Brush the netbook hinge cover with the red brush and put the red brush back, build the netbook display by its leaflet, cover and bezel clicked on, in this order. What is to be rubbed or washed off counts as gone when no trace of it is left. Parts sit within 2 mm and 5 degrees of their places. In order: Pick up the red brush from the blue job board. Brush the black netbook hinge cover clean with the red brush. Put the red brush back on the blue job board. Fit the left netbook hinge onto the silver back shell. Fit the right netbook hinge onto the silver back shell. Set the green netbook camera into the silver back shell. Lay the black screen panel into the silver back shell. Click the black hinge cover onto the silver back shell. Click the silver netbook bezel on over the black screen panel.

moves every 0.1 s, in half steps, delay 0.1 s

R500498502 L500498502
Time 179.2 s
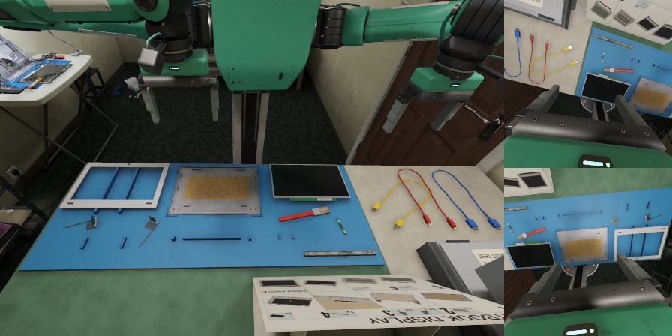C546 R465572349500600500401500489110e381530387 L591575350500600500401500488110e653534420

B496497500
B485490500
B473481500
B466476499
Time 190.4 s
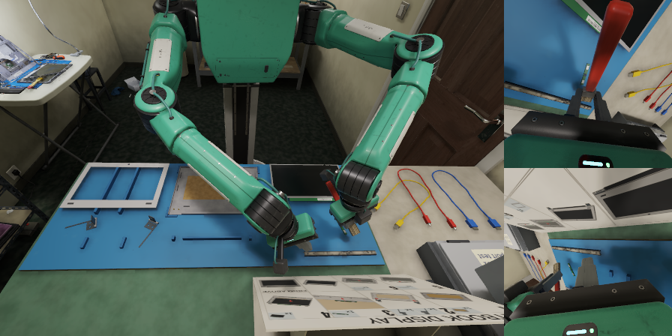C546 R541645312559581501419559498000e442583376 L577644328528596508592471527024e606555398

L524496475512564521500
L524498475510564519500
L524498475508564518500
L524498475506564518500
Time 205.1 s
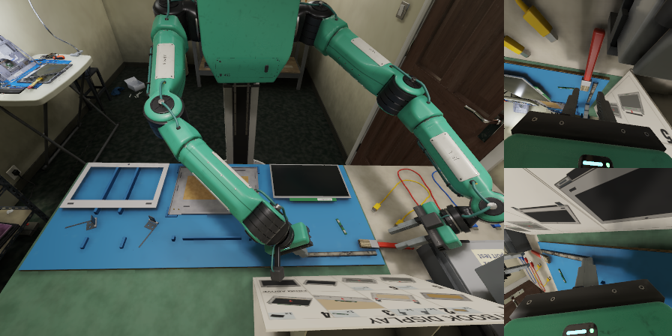C546 R541655312559580502420559497000e445589378 L603647319434575500500500400034e614583407

hold
hold
R493498503 L493496505
hold
R493498503
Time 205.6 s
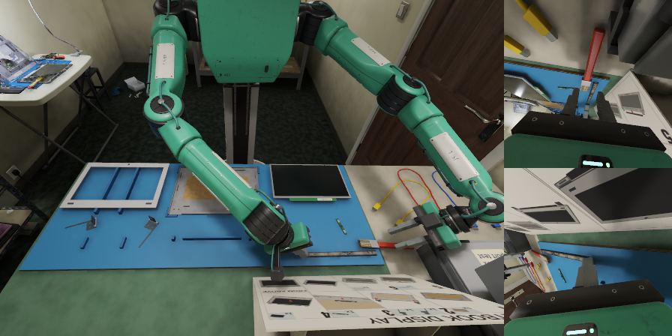C546 R540655312559580502420559497000e444589378 L603647319434575500500501400034e614583407

hold
hold
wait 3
R500504502500502500500 L490504508
R502510500 L481512510
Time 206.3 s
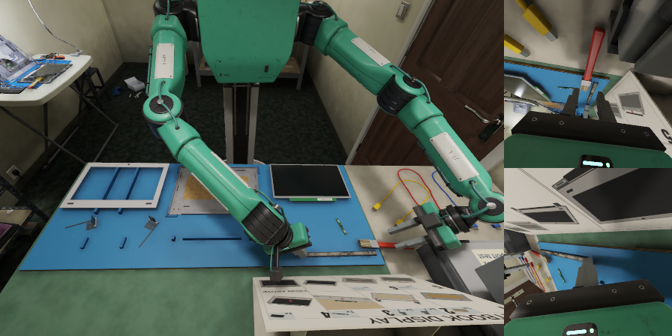C546 R540656312559580502420559497000e445589378 L603647319434575500500500400034e614583407

R505514503 L471522512498502498500
R505510503 L462528512498504498500
R505510503 L465534509
L474534504
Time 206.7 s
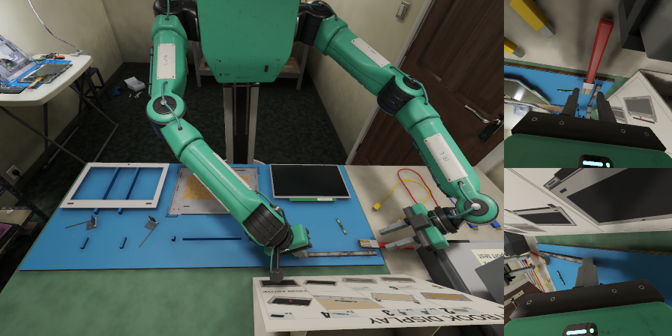C546 R540657312559580501420559498000e447590379 L596652321435576501498500400034e615586409

L485526501
R505510503500500502500 L491518502
L495510503
R505510503500500500500
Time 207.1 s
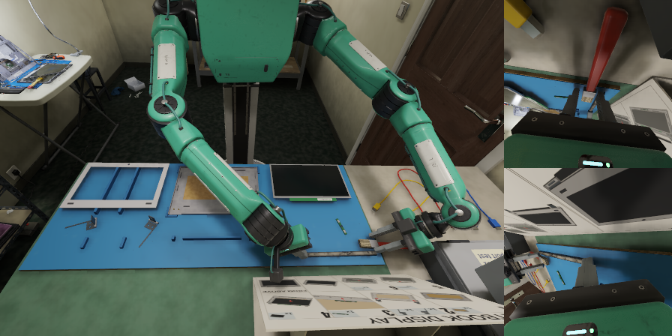C546 R540657312559581501419559498000e447590378 L594657321435576501498500400034e613588408

hold
L499504504502500498466
hold
L499504504
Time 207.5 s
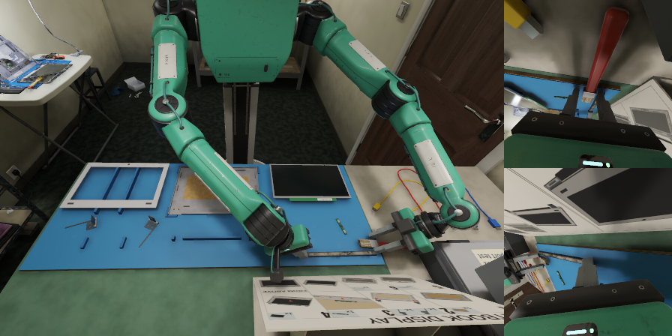C546 R540657312559581501419559498000e447590378 L594657321435576501499500400024e613588408

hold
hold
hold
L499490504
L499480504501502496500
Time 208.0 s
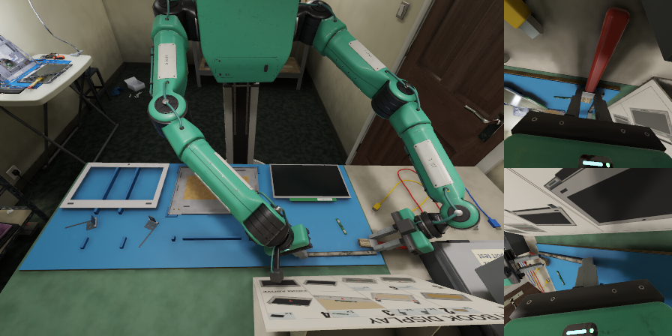C546 R540657312559581502419559498000e447590378 L594657321435576501499500400024e613588408

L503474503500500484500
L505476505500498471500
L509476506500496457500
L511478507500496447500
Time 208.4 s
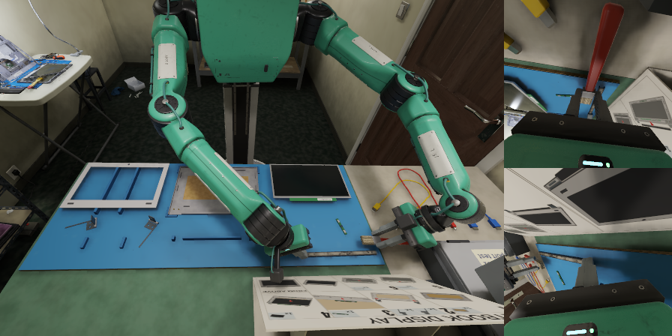C546 R540657312559581502419559498000e447590378 L595652322451587501500501400025e621580412

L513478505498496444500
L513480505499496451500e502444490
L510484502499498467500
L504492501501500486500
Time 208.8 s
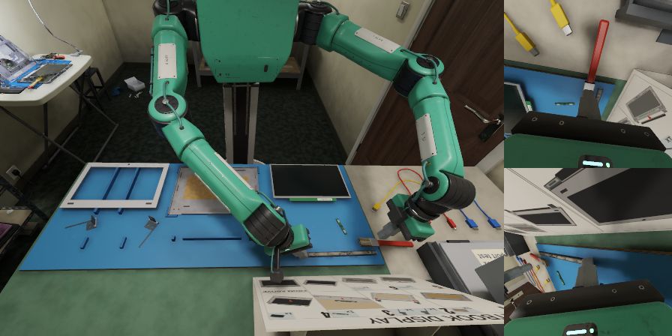C546 R540657312559581501419559498000e447590378 L597648322484599499503499400000e624569411

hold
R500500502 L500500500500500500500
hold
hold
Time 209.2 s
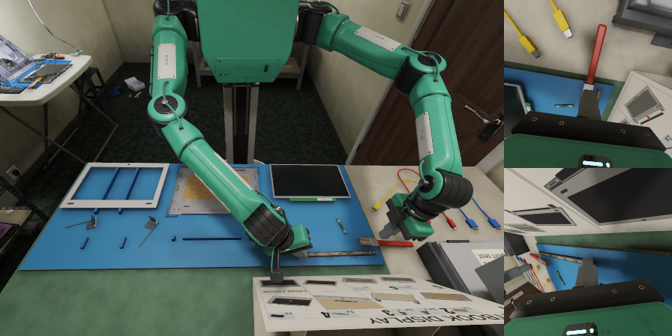C546 R540657312559581502419559498000e447590378 L598648322485599499502499400000e623569411

hold
hold
L497498503500500502532
R502502502 L497500503501500506500
R503504503 L498502502501500513500
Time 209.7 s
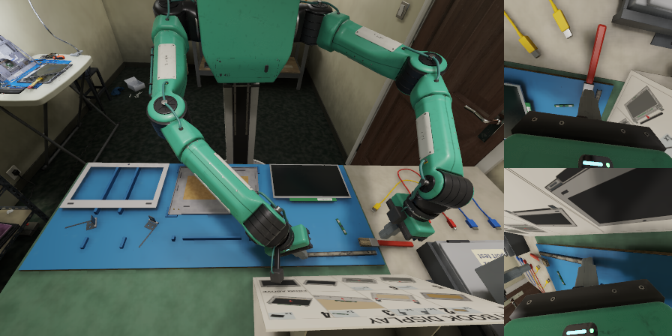C546 R540657312559581502419559498000e447590378 L598648322484599499502499400016e624569412

R505506503 L494508501500502527500
R505508503 L492512500499502539500
L494514501501502549500
L492514498500502553500
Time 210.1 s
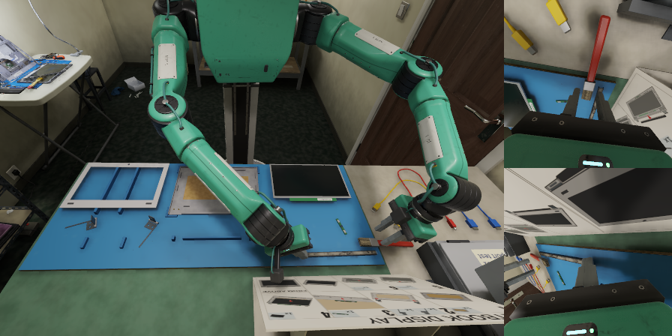C546 R540657312559581501419559498000e447590379 L596650322463593500501500400032e623577413

L492514500500502547500
L492514500500502537500
L492518500499500520500
L491526502500500508500
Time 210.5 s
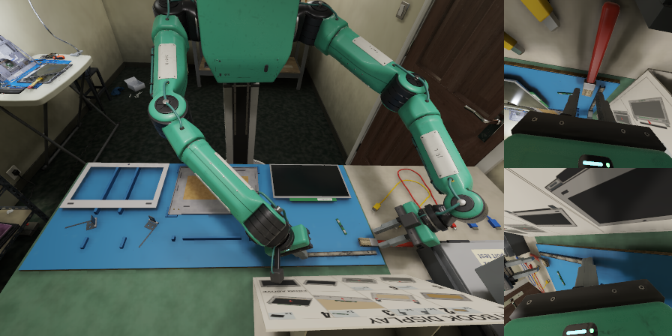C546 R541657312559581501419559499000e447590378 L595653322436577501500501400032e617586410

L493522503
L495518503
L498508502
L500502502500500500468
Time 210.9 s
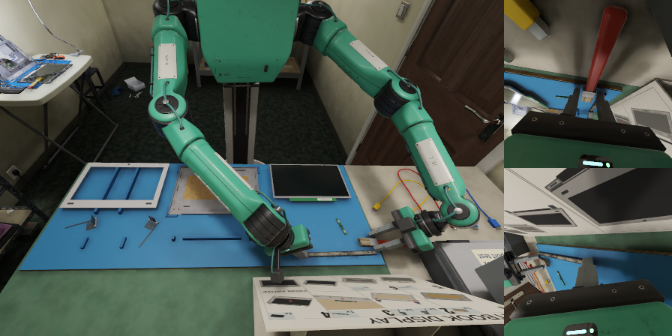C546 R541657312559581501419559498000e448590378 L594658322434575501500501400032e615588410

hold
L500502502
hold
hold
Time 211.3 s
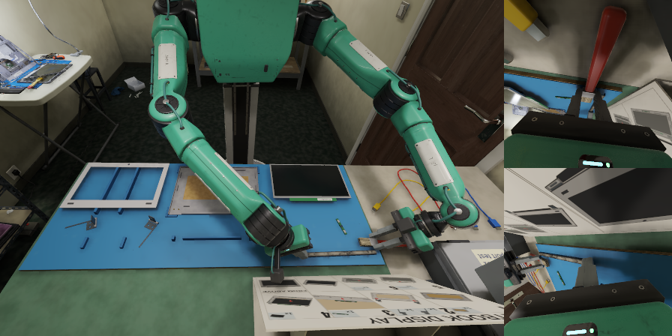C546 R541657312559581501419559498000e448590379 L594657322434575501499501400024e614588409

hold
L498492502
L495480503
L493466503499500496500
L495462503499500494500
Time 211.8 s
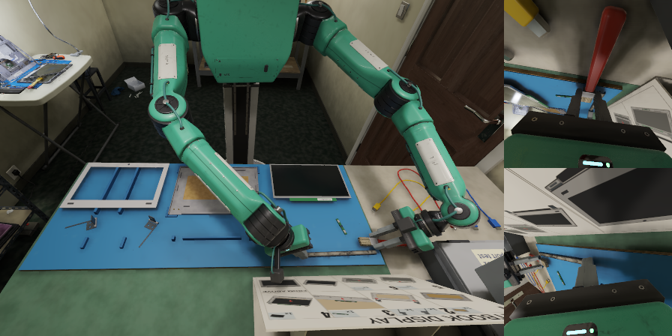C546 R541657312559581502419559499000e448590378 L594655322435576501500501400024e618586411

L498470502500500484500
L500480500500498473500
L502486500501498467500
L504488499500498465500
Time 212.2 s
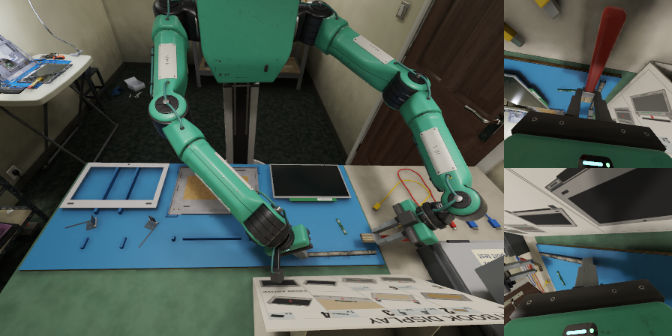C546 R541657312559581502419559498000e448590378 L593650322446584500501500400024e622579413

L504490499500500465500
L506490501500500465500
L506490501500498465500
L506490499501498467500e487462485
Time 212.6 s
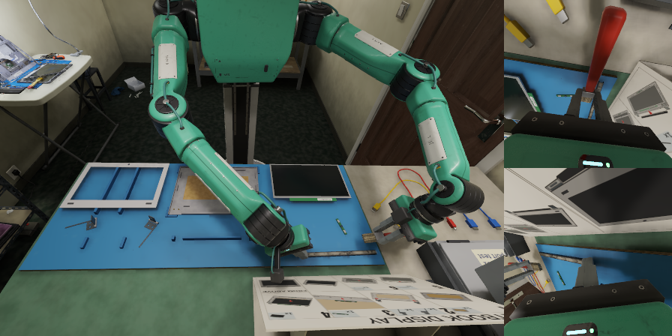C546 R541657312559581502419559498000e448590378 L594647321469595500501500400024e623572412

L504492499500500473500e484472480
L502492498501500480500
hold
hold
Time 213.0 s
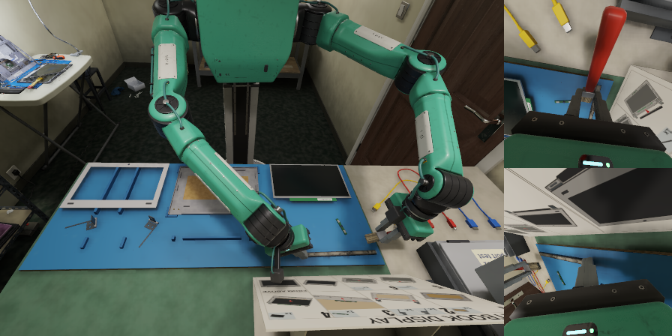C546 R541657312559581502419559498000e448590378 L595646321487599500502500400024e622567410

hold
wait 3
L502502500
L504502499
hold
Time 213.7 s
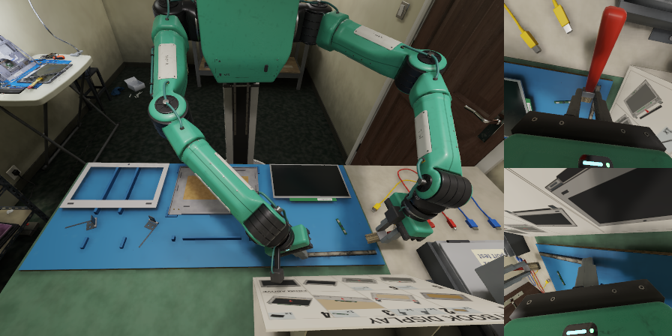C546 R541657312559581501419559498000e448590378 L596646321487599500502500400024e622567410

hold
hold
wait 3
L506502491500498498500
L514504483
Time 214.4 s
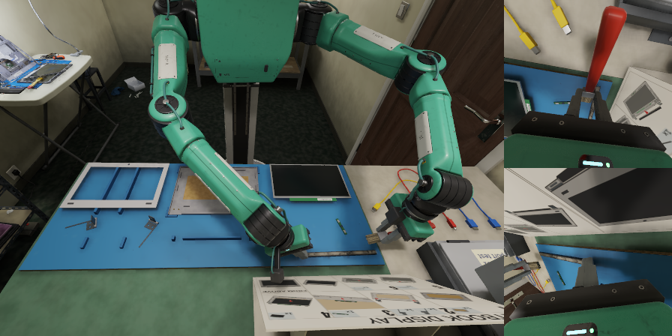C546 R541657312559581501419559498000e448590378 L596646321487599500502500400024e621568409

L519506478500498498500
L522508476500498498500
L517514481500498498500
L511522488498498498500
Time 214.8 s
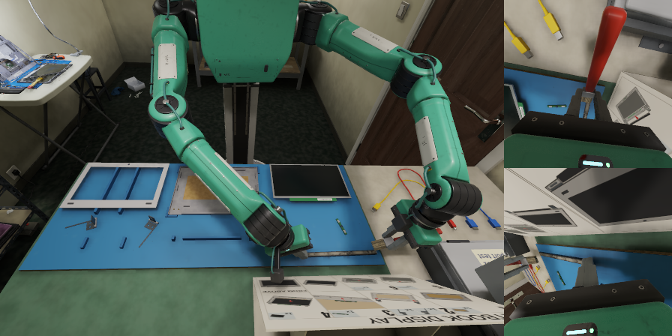C546 R541657312559581501419559498000e448590378 L600648316488599500504501400024e616570405

L505522495
L502518498
hold
L500508502
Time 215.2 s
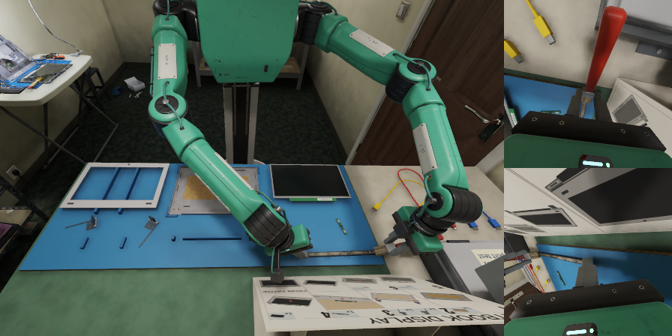C546 R541657312559581501419559498000e448590379 L601651315488599500504500400024e614572405

L500508502500500498500
hold
hold
hold
L489508502
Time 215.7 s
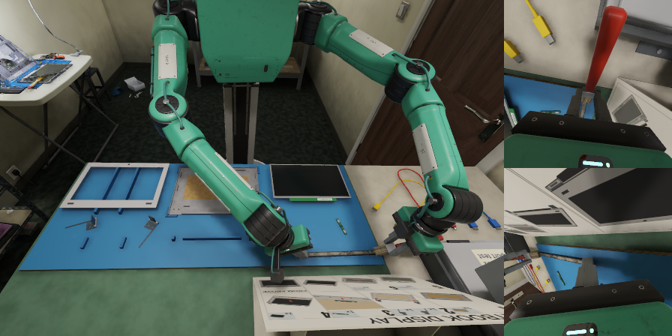C546 R541657312559581501419559498000e448590379 L601651315488599500504500400024e614572405

L479508501
L467510501500500500500
L459510501
L455510500
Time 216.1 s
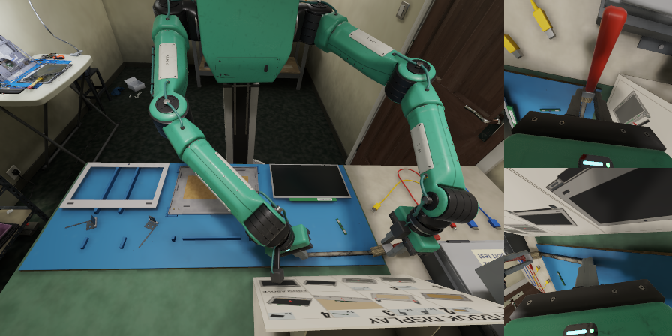C546 R541657312559581501419559498000e448590379 L598651314489599500505500400024e614572404

L457510500502500502500
L457510500
L457512500
L454512502500502502500
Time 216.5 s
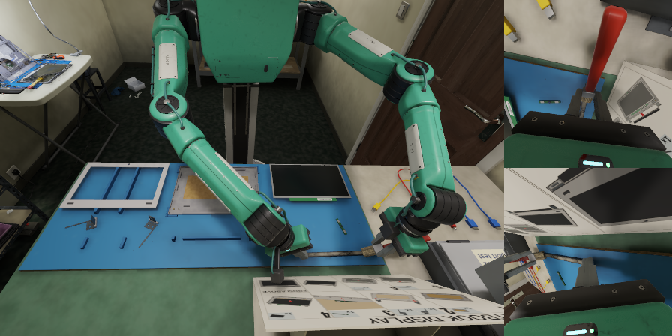C546 R541657312559581501419559498000e448590379 L590651314488599500505500400024e611572403

L456512502
L456512502
L456512502502500502500
L456512502
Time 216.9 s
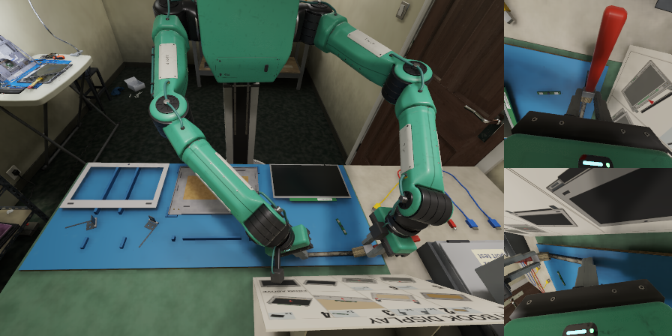C546 R541657312559581501419559498000e448590379 L583652313487599499505500400024e610572402

L457512500502502502500
L457512500
L458512503500500502500
L458512503
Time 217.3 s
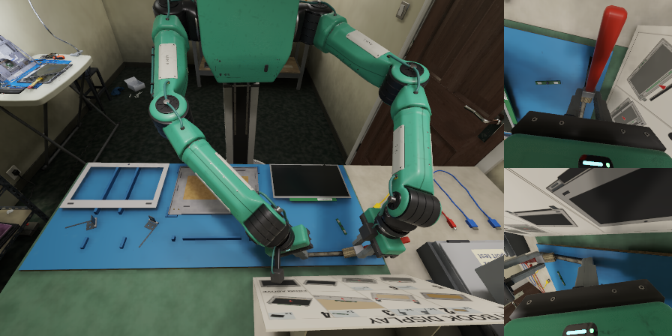C546 R541657312559581501419559498000e448590379 L576652313486599499505500400024e607572400

L458512503502502502500
L456512502502502502500
L458512503
L458512503
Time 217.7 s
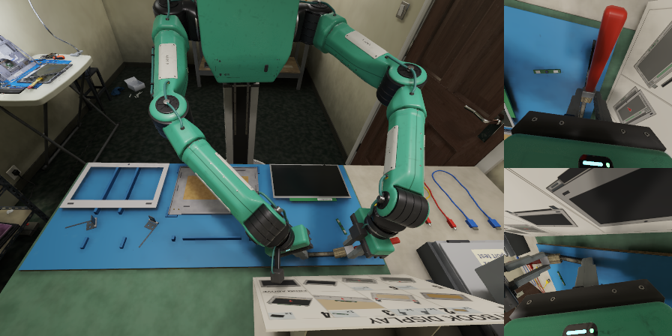C546 R541657312559581501419559498000e448590379 L570652313485599499505500400024e605573399

L460512503
L460512503502500502500
L458512503
L459512501
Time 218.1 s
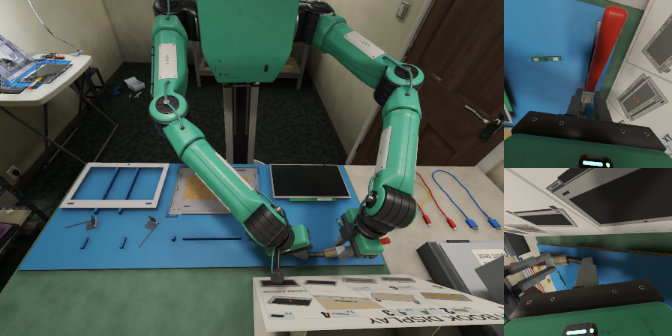C546 R541657312559581501419559498000e448590379 L563652312484599499505500400024e602573398

L461512501
L460512503500502502500
L460512503
L464512504
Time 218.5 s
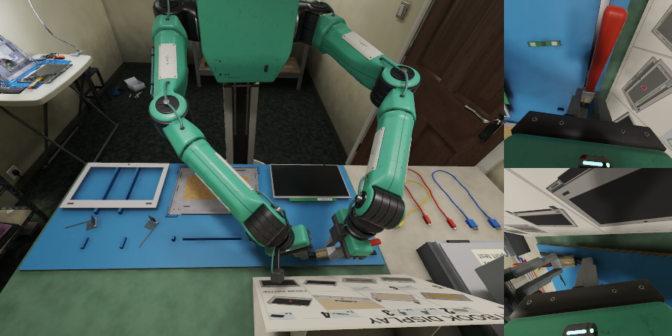C546 R541657312559581501419559498000e448590379 L557652312483599499505500400024e599573396

L469512503502500500500
L483510504
L497508505
L509508506
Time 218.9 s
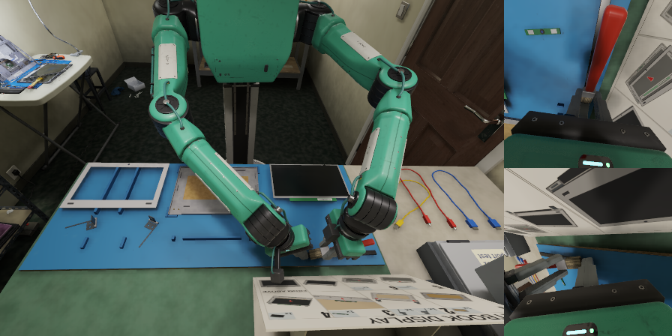C546 R541657312559581501419559498000e448590379 L554652312482598499505500400024e598574396

L517506506e500500500
L523506505e498500500
L526504504e498500500
L520494504501500496500
